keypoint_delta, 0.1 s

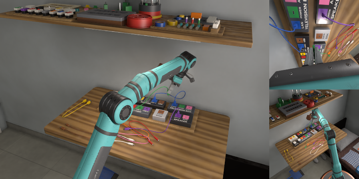R 217 684 1234, -37 93 4, -10 0 -99, 7. Base. Camera 864, 0 48 88, 100 -1 0

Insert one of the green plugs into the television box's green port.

R575518515494494516487494531 B500500500
